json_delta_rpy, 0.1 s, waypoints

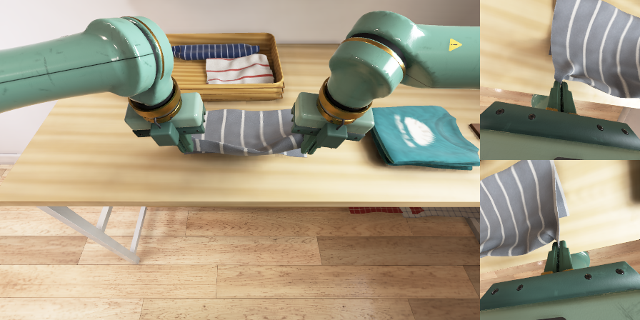R 479 -132 882, 17 9 -98, -8 -99 -10, 2. L 484 105 881, 17 -9 -98, -1 -100 9, 2. Base. Head 0 54. Camera 196 0 1235, 58 0 -81, 0 -100 0

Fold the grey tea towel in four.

{"right": {"position": {"x": -0.6, "y": 1.5, "z": 22.5}, "rotation": {"roll": 0.9, "pitch": -2.0, "yaw": -1.4}, "grip": 0.00}, "left": {"position": {"x": -0.5, "y": 0.6, "z": 22.3}, "rotation": {"roll": -0.5, "pitch": -2.2, "yaw": 0.3}, "grip": 0.05}, "base": {"forward": -0.6, "left": 0.0, "turn_left": 0.0}}
